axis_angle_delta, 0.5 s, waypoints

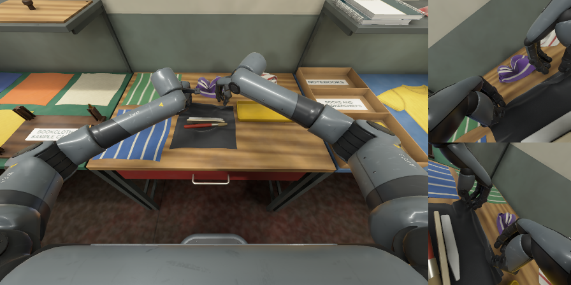R 681 -39 830, -1 4 -100, 83 55 1, 15, tips 17 31 124, 25 62 125, 6 62 125, -14 62 121. L 671 113 827, 9 -7 -99, -100 0 -9, 0, tips 17 -44 121, 24 -57 124, 6 -55 124, -13 -52 121. Base. Head 0 55. Camera 122 0 1305, 57 0 -82, 0 -100 0

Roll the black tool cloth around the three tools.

right position: 0.2 0.0 -0.1; rotation: -0.03 -0.02 1.00 20.7; gripper: 2.9; thumb: 0.0 -0.7 0.0; index: 0.0 0.7 0.0; middle: 0.0 0.7 0.0; ring: 0.0 0.8 0.0
left gripper: 0.0; thumb: 0.2 -1.2 -0.5; index: -0.1 1.0 -0.4; middle: 0.0 0.3 -0.1; ring: 0.0 -0.1 0.0
base: 0.0 0.0 0.0
